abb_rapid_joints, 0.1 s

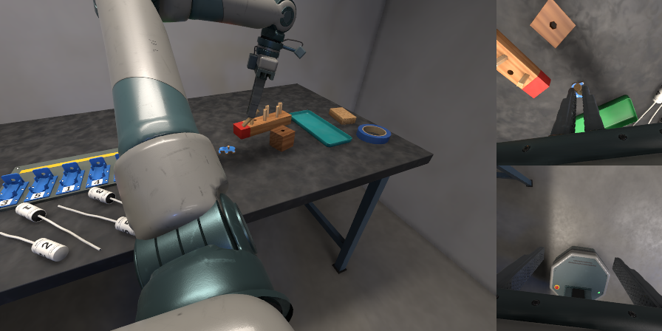R joints 106 6 -79 92 -73 101 -90, 516 79 988, 0 0 -100, 0 -100 0, 128. L joints 17 125 -29 95 119 -95 -27, 289 703 990, -25 2 -97, -26 -97 4, 12. Torso joints 532. Camera 80 86 1272, 25 76 -60, 95 -31 0
T_ROB_R: MoveAbsJ [106.1,5.9,-79.1,92.5,-73.2,101.4,-90.2], vmax, fine, tool0;
T_ROB_R: g_MoveTo 128.0;
T_ROB_L: MoveAbsJ [17.0,125.2,-28.5,95.0,118.8,-94.6,-26.9], vmax, fine, tool0;
T_ROB_L: g_MoveTo 11.9;
Set_torso [532.0];

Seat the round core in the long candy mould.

T_ROB_R: MoveAbsJ [106.0,5.9,-79.2,92.5,-73.3,101.3,-90.2], vmax, fine, tool0;
T_ROB_L: MoveAbsJ [22.7,121.2,-29.7,83.5,118.6,-93.4,-37.0], vmax, fine, tool0;
T_ROB_L: g_MoveTo 0.5;
Set_torso [532.8];
